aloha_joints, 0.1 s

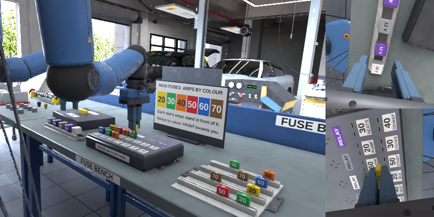R joints -26 2 105 -1 -107 -66, 408 -59 976, 0 -1 -100, -100 -4 0, 8. L joints 17 -8 117 0 -109 -106, 365 305 984, 0 0 -100, 100 3 0, 44. Torso joints 840. Base. Camera -115 -655 1176, 73 66 -18, 68 -73 5
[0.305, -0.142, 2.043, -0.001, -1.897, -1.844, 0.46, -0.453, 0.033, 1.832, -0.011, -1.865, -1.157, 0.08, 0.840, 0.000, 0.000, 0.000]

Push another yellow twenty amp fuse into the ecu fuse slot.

[0.304, -0.142, 2.043, -0.001, -1.897, -1.843, 0.46, -0.545, 0.049, 1.777, -0.004, -1.827, -1.062, 0.00, 0.840, 0.000, 0.000, 0.000]
